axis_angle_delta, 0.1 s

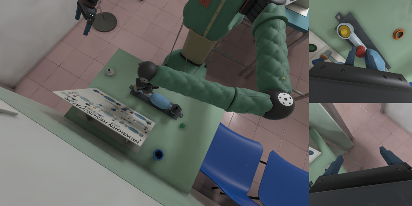R 659 -524 978, 56 -27 -79, -43 -90 0, 110. L 732 -27 889, 0 0 -100, -67 74 0, 27. Base. Camera 981 138 1630, -28 -12 -95, -57 82 6

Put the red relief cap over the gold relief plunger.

right position: 0.0 0.0 0.0
left position: 0.0 0.1 -0.2; rotation: 0.00 0.00 -1.00 26.0; gripper: 0.0
base: 0.0 0.0 0.0
